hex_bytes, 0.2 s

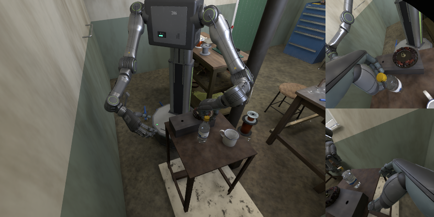R -104 647 592, 73 62 28, 31 6 -95, 100, tips 18 -3 148, 25 115 150, 5 115 149, -15 116 145, -32 113 127. L 220 632 614, 0 100 0, 74 0 -67, 27, tips 18 -31 148, 28 -75 149, 7 -76 148, -12 -51 67, -26 -50 60. Camera 1561, -4 67 74, 100 5 0

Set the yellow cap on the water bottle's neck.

8007FB7FE8008008001EE8008008008008008008008008008008008008008008008088077EB80A7FE7E5ABD7FE8547F57FF79680180079680180381181B80380F82A
